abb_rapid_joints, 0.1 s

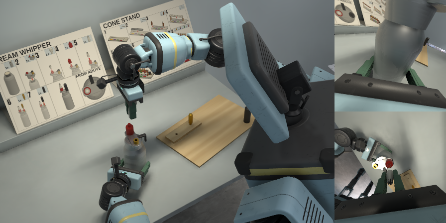R joints 132 11 -99 60 -72 94 1, 596 -71 275, 0 0 -100, 74 -67 0, 18. L joints 71 15 -52 65 115 -51 102, 583 -51 67, 7 -97 -23, -100 -7 0, 76. Torso joints 433. Base. Camera 24 937 1227, 31 -71 -64, -92 -39 -2
T_ROB_R: MoveAbsJ [132.1,10.6,-98.6,60.1,-71.7,94.4,1.1], vmax, fine, tool0;
T_ROB_R: g_MoveTo 17.8;
T_ROB_L: MoveAbsJ [70.5,14.9,-52.4,65.5,115.5,-51.1,101.8], vmax, fine, tool0;
T_ROB_L: g_MoveTo 76.4;
Set_torso [433.0];
Set_base [0.0,0.0,0.0];

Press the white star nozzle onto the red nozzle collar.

T_ROB_R: MoveAbsJ [131.0,8.9,-98.6,57.8,-72.3,93.6,-0.3], vmax, fine, tool0;
T_ROB_R: g_MoveTo 0.4;
T_ROB_L: MoveAbsJ [70.6,15.0,-52.4,65.6,115.4,-51.1,102.0], vmax, fine, tool0;
T_ROB_L: g_MoveTo 66.6;
